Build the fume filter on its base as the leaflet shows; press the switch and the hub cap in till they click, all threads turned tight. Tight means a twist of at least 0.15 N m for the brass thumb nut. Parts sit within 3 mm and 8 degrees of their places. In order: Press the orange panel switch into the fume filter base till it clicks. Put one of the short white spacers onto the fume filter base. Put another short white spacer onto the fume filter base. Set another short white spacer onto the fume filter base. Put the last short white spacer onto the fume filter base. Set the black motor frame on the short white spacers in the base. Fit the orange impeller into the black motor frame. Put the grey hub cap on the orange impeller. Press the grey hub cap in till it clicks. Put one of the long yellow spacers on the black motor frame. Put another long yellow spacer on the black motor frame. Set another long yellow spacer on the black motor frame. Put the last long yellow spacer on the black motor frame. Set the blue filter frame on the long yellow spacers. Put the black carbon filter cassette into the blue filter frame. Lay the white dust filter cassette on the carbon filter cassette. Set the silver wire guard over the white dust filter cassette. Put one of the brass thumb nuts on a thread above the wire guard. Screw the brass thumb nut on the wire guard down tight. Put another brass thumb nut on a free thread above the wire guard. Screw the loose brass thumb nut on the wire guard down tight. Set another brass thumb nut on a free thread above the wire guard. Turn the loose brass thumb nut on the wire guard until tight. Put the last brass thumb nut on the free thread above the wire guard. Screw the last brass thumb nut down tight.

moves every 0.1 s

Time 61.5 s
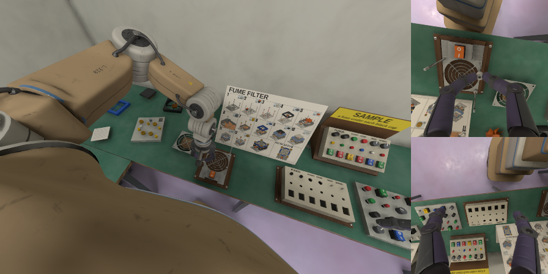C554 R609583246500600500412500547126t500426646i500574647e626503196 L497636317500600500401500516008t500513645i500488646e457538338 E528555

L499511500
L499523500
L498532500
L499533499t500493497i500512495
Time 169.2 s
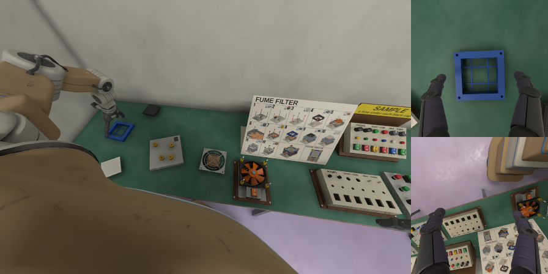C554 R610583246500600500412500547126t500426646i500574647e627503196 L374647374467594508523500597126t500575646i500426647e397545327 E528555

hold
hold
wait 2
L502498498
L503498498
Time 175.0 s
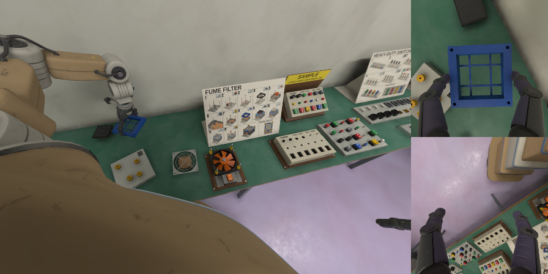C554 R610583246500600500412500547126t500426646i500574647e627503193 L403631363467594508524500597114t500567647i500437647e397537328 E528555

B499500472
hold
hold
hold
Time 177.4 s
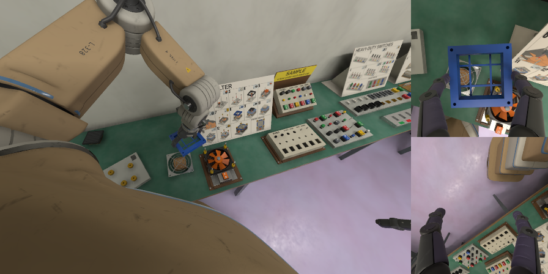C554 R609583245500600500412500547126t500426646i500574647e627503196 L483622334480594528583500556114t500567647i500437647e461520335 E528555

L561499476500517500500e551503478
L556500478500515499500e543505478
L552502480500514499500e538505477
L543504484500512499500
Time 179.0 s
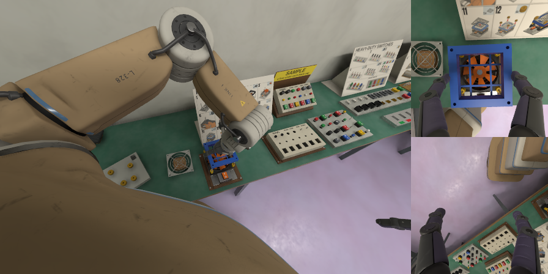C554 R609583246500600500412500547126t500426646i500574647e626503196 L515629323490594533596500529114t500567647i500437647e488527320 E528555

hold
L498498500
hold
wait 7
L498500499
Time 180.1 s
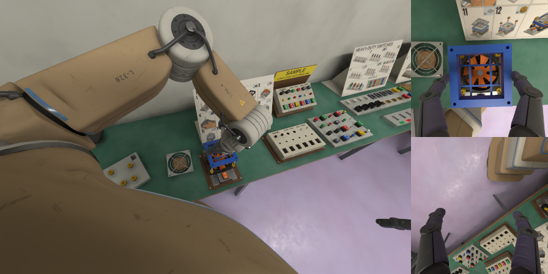C554 R609583246500600500412500547126t500426646i500574647e626503196 L515629323490594533596500529114t500567647i500437647e488527320 E528555

L498502499
L498504499
L498505499
L498505499
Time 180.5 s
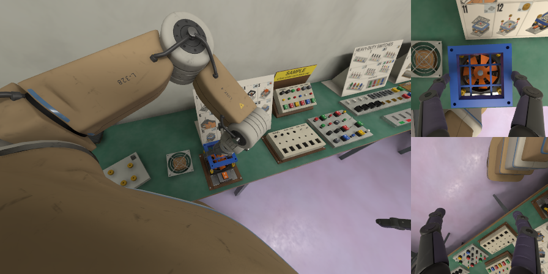C554 R609583246500600500412500547126t500426646i500574647e626503196 L515631323490594533596500529114t500567647i500437647e488529320 E528555

L498504499
L498504499
L499504499
L499503499
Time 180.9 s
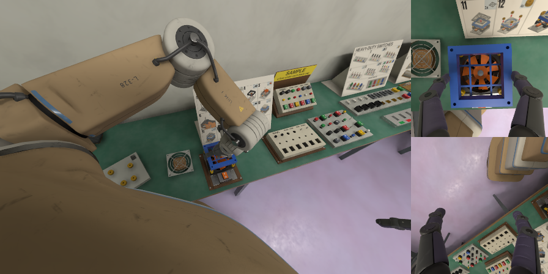C554 R609583246500600500412500547126t500426646i500574647e626503196 L515633323490594533596500529114t500567647i500437647e489531319 E528555

L499501500
hold
hold
hold
L498506499
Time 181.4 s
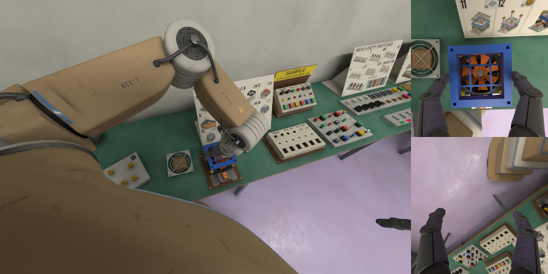C554 R609583246500600500412500547126t500426646i500574647e626503196 L515634323490594533596500529114t500567647i500437647e489531319 E528555

L498513499t500481503i500528502
L498514499t500494502i500510502e500516500
L499511500t500501500i500499500
L499506500t500503500i500497500
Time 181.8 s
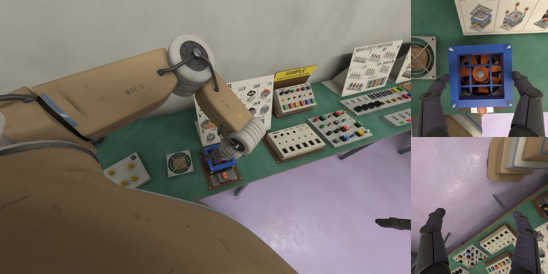C554 R609583246500600500412500547126t500426646i500574647e626503196 L515640323490594533596500529116t500569646i500436647e489537319 E528555

Lt500504500i500495500
Lt500506500i500491500
Lt500504500
L498499499
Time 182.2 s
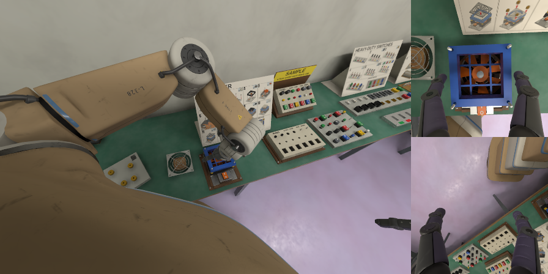C554 R609583246500600500412500547126t500426646i500574647e626503196 L515641323490594533596500529126t500575646i500426647e489537319 E528555

L498496499t500499500
L497492500
L493487502499499500500
L486483505499497500500
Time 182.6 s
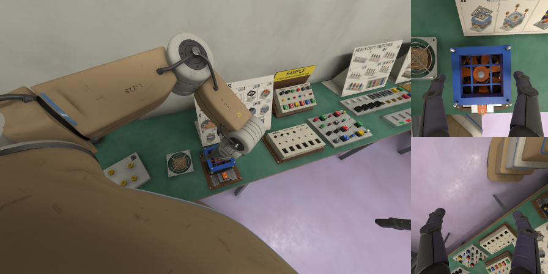C554 R609583246500600500412500547126t500426646i500574647e626503196 L514638323490594532596500529126t500574646i500426647e488535320 E528555

L475483510499494500500t500488500i500512500
L462487515499491500500
L450492520498488500500t500490499i500509499
L443496523498486500500t500501500i500501500
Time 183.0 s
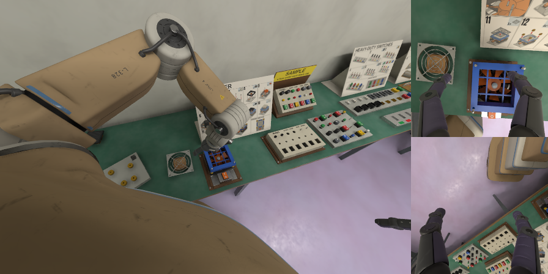C554 R609583246500600500412500547126t500426646i500574647e626503196 L500633329487595529592500540108t500562646i500438647e476531329 E528555

L438499525498485500500t500493502i500512502
L437501525498484501500t500500499i500502500e446496521
L438502524498484501500t500499499e446496516
L438501523499485501500t500497500i500505500e442503512
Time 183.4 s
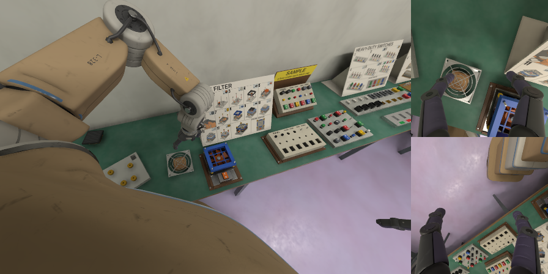C554 R609583245500600500412500547126t500426646i500574647e627503196 L475633339481595523580502560103t500561646i500442648e454528338 E528555

L437501523500485501500t500485501i500522500e437507508
L435503522500484501500t500495500i500505500
L434502520500484502500t500506499i500491498e438507496
L434502518500484502500
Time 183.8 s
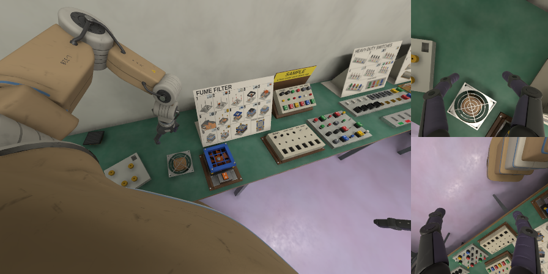C554 R609584245500600500412500547126t500426646i500574647e627503196 L449635348475595517565503576089t500555647i500449648e428532339 E528555

L435501516500485502500
L436500515500485502500e452506485
L435501512501485503500e456508483
L435502510501485503500i500499500
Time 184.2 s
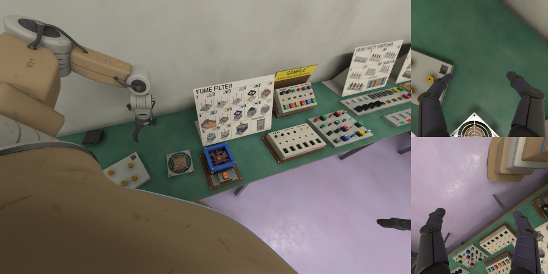C554 R609583245500600500412500547126t500426646i500574647e627503196 L425635354470595511549505587103t500561646i500441646e407533333 E528555

Re501499502 L435501509502485504500e467508481
L435501507502485504500
L434501505502485504500
L434501503502485504500
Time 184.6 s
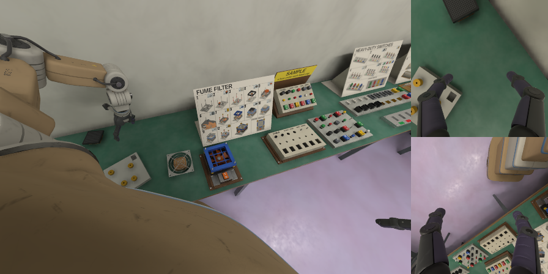C554 R610583246500600500412500547126t500426646i500574647e627503196 L395637358463593505527506596104t500561646i500440646e394537325 E528555

L433501503502485504500e484510485
L435501503502486504500e488511488
L437502502503486505500
L441502502503487505500
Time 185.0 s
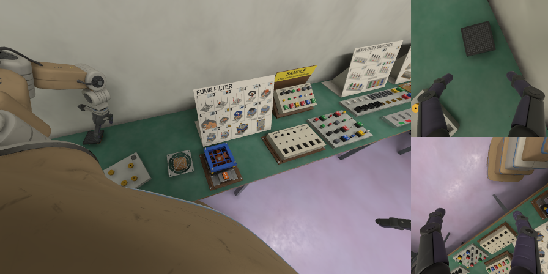C554 R610583246500600500412500547126t500426646i500574647e628503196 L368638360458591498505504600104t500561646i500440646e389540320 E528555

L450503502503489505500
L459506502503492504500
L472508501502494503500
L482510501501496502500
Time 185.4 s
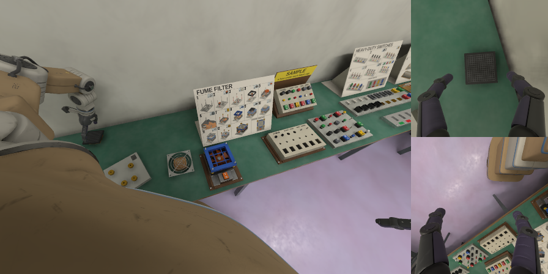C554 R610583246500600500412500547126t500426646i500574647e628503196 L350641360454589495492501600104t500561646i500440646e392545322 E528555

L491510500501498501500
L496508499
L500504499
hold
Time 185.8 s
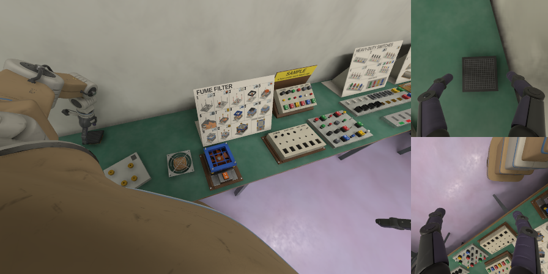C554 R610583246500600500412500547126t500426646i500574647e628503196 L347645361453588495490501599104t500561646i500440646e395549324 E528555

L501499499
hold
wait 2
L501498498
L503497498
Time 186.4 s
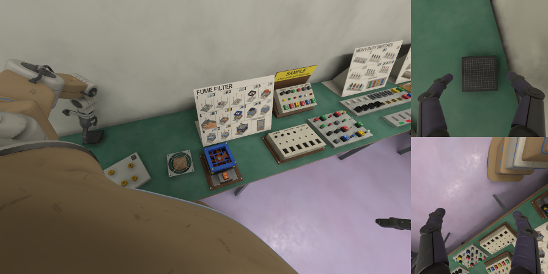C554 R610583246500600500412500547126t500426646i500574647e628503196 L347645361453588495490501600104t500561646i500440646e395549324 E528555

hold
hold
hold
L501506498
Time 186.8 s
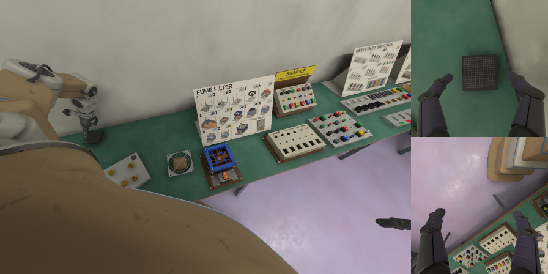C554 R610583246500600500412500547126t500426646i500574647e628503196 L347645361453588495490501600104t500561646i500440646e394549324 E528555

L501513498501499500500
L501516498
L501514499t500494500i500507500
L501511499t500488500i500513500
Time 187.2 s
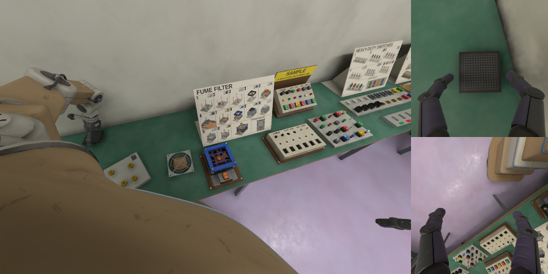C554 R610583246500600500412500547126t500426646i500574647e628503196 L348651360453588495489500599101t500559646i500442646e398555325 E528555

L501507499t500489500i500512500
L500502498t500493500i500506500
Lt500502500
Li500510500
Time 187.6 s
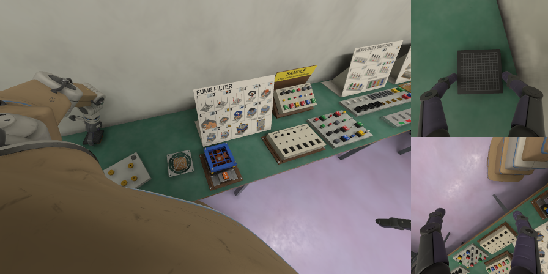C554 R610583246500600500412500547126t500426646i500574647e627503196 L348653360453588495489500599084t500551646i500450646e399557325 E528555

Lt500495501i500517500
Lt500489501i500520499
Lt500487500i500516499
Lt500481499i500521498
hold
Lt500483499i500522497
Lt500485499i500523497
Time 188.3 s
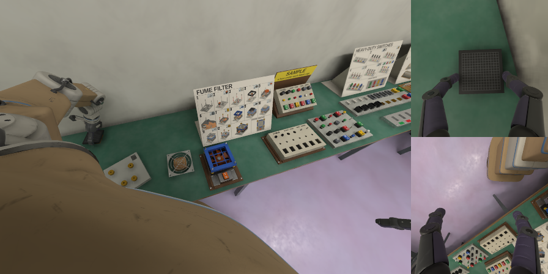C554 R610583246500600500412500547126t500426646i500574647e628503196 L348653360453588495489500599080t500551646i500455647e399557325 E528555

hold
L501493499
L503487499
L510481498500502500500
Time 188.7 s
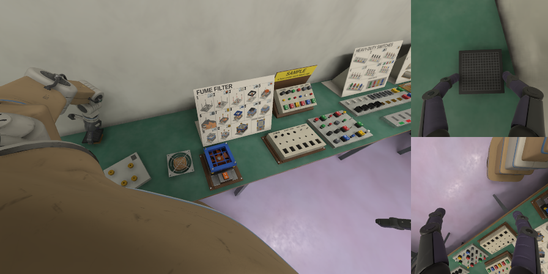C554 R610583246500600500412500547126t500426646i500574647e628503196 L348650360453588495489500599080t500552646i500455647e398555325 E528555

L519477496500504500500
L533477496500508499500
L546480495500511498500
L559484495500513498500
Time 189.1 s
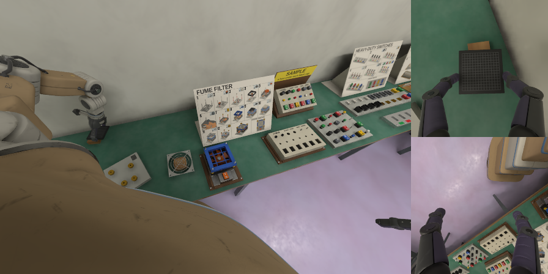C554 R610583246500600500412500547126t500426646i500574647e628503196 L363642359454589501502499600080t500552646i500455647e389544320 E528555

L564489494499514498500
L568491495499515497500
L568492494499515497500
L568493493499515497500
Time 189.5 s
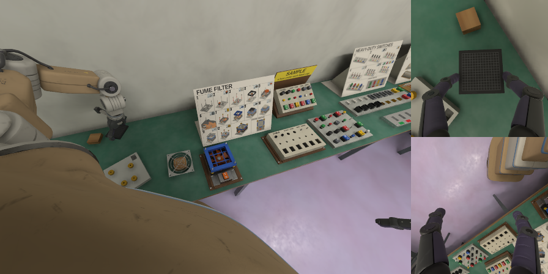C554 R610583246500600500412500547126t500426646i500574647e627503196 L391639358459590511523499597080t500552646i500455647e390541321 E528555

L567493492498515497500
L567493490498515497500t500485500i500522497e531497523
L567492489498515498500e538493526
L566492488499515498500e543490526
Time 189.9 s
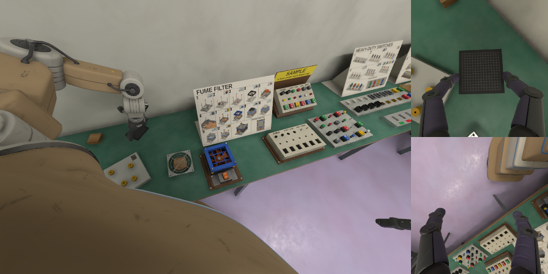C554 R610583246500600500412500547126t500426646i500574647e627503196 L419636355465592518544500590080t500552646i500455647e401540330 E528555

L567492485498515498500e551486526
L565492484498515498500t500486500i500520498e553487522
L564492483498515498500e557488517
L565492480498516497500t500487500e559489511
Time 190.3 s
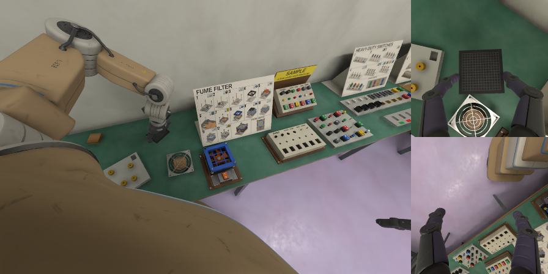C554 R610583246500600500412500547126t500426646i500574647e627503196 L446633348472593523563500578080t500552646i500455647e423535339 E528555

Re500500502 L563492479498515498500e561487506
L562492478498515498500e559488501
L563492476497515498500e562489495
L561492474497515498500e558488490
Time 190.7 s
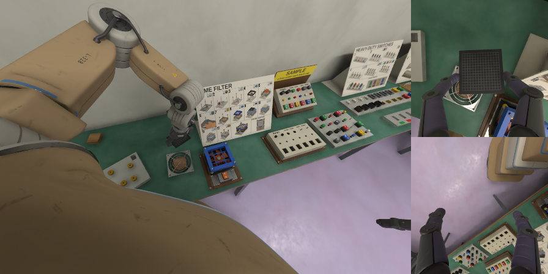C554 R609583245500600500412500547126t500426646i500574647e627503196 L469630340478594525577500564080t500552646i500455647e448530339 E528555

L560492474498515498500e555491486
L560492474498516498500e549495484
L558493474498515498500e544499482
L554495475498514498500e540500480
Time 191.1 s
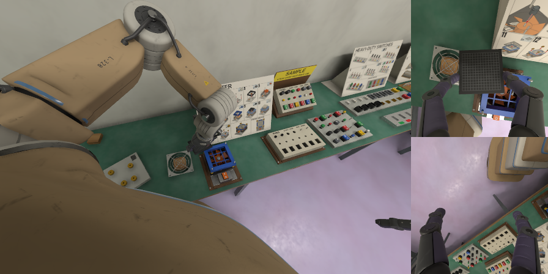C554 R609583245500600500412500547126t500426646i500574647e627503196 L497628328487595527590500544080t500552646i500455647e470528333 E528555

L550496477498513498500
L540499482498510499500
L532502486498508499500
L521506490499506499500
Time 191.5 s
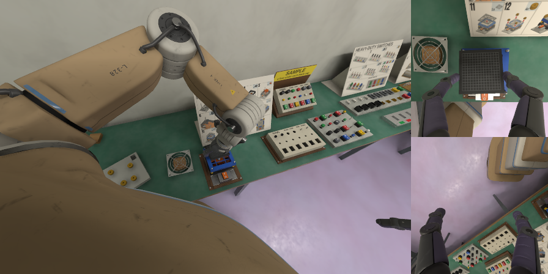C554 R609583246500600500412500547126t500426646i500574647e626503196 L513628321491596525595501531080t500552646i500455647e482529325 E528555

L512508494
L505508497500502499500
L501506499
L499503500
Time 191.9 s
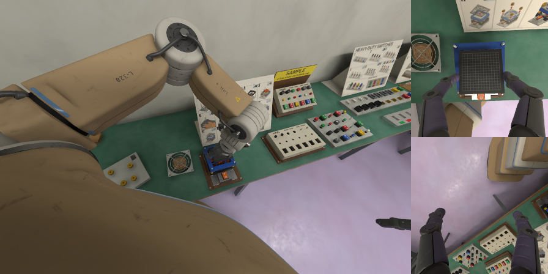C554 R609583246500600500412500547126t500426646i500574647e626503196 L516632320492596525596500529080t500552646i500455647e485531323 E528555

hold
L498499499
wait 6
L498499500
L497499500
L496500500
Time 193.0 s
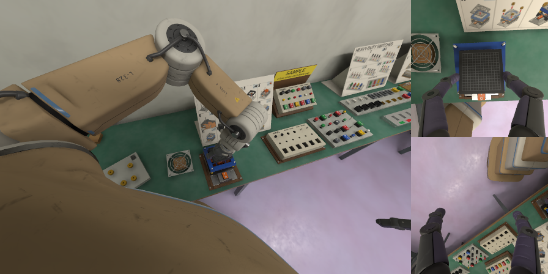C554 R609583246500600500412500547126t500426646i500574647e626503196 L515632320492596526596500529080t500552646i500455647e485532323 E528555

hold
hold
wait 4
L499499500501500500500
L499501500502499501500
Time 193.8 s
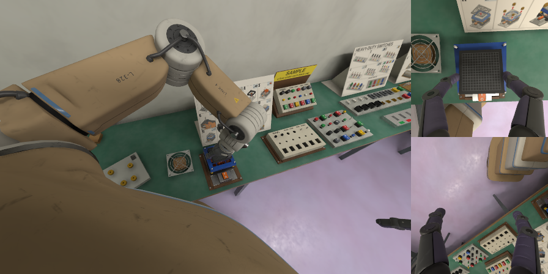C554 R609583246500600500412500547126t500426646i500574647e626503196 L515632321492596526596500529080t500552646i500455647e485532323 E528555

L499503499502499501500
L499504499
L499504500
L499504500
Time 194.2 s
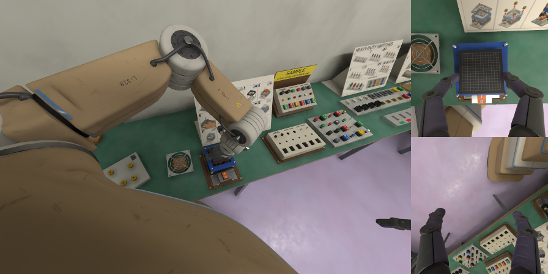C554 R609583246500600500412500547126t500426646i500574647e626503196 L515634321491596528596501529080t500552646i500455647e486534322 E528555

L498504499
L498504499
L498503500
L498501501
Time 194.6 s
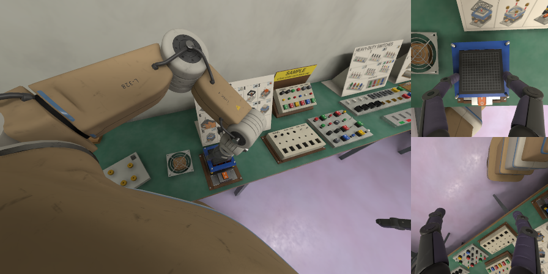C554 R609583246500600500412500547126t500426646i500574647e626503196 L515636321491596527596501529080t500552646i500455647e486535322 E528555

L498500501
L498499501
L499499501
hold
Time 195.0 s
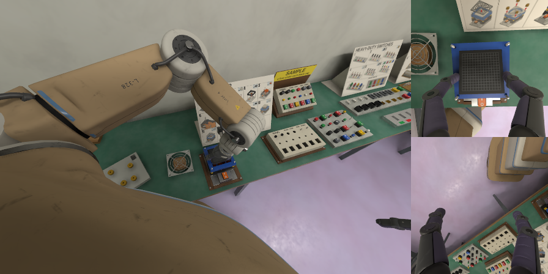C554 R609583246500600500412500547126t500426646i500574647e626503196 L515637321491596527596501529080t500552646i500455647e486535322 E528555

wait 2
Lt500493500i500510499
L498498500t500501500i500500501
Lt500502500i500498500
Lt500504500i500496500
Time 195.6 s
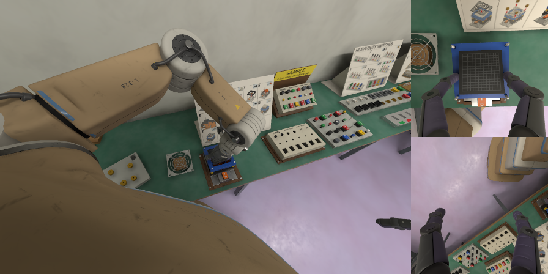C554 R609583246500600500412500547126t500426646i500574647e626503196 L515636321491596527596501529085t500554646i500453647e486535322 E528555

Lt500509500i500489500
Lt500509500i500487500
Lt500504500i500491500
hold
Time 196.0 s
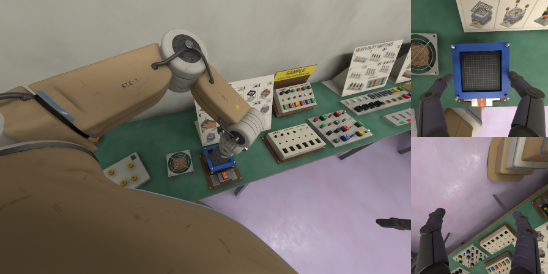C554 R609583246500600500412500547126t500426646i500574647e626503196 L515636321491596527596501529104t500561646i500441647e486535322 E528555

Lt500498500
Lt500499500
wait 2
L499497499
L499496499
hold
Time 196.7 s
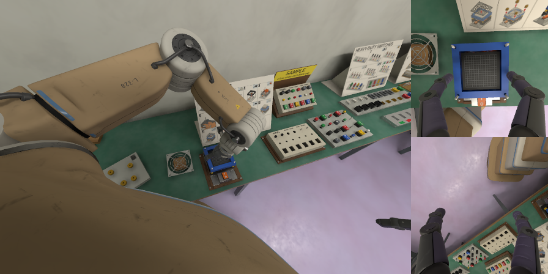C554 R609583246500600500412500547126t500426646i500574647e626503196 L515636321491596527596501529103t500561646i500441647e486535322 E528555

L498498500
hold
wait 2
L498494499
L498488499
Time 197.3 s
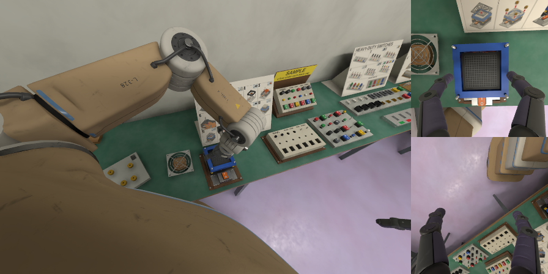C554 R609583246500600500412500547126t500426646i500574647e626503196 L515635321491596528596501529103t500561646i500441647e486534322 E528555

L495483500
L491481501
L485482502
L479485503e488482507
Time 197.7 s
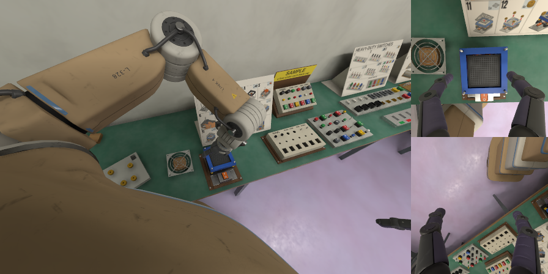C554 R609583246500600500412500547126t500426646i500574647e626503196 L512628322491596528596500529103t500561646i500440647e482529325 E528555

L477491502e490481505
L476494503e490487505
L481496502
L487498501500500500500
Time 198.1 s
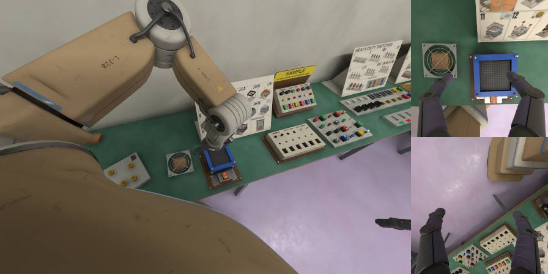C554 R609583246500600500412500547126t500426646i500574647e627503196 L503626323491596528596500529103t500561646i500440647e478524327 E528555

hold
L497499500
hold
hold
B501498503
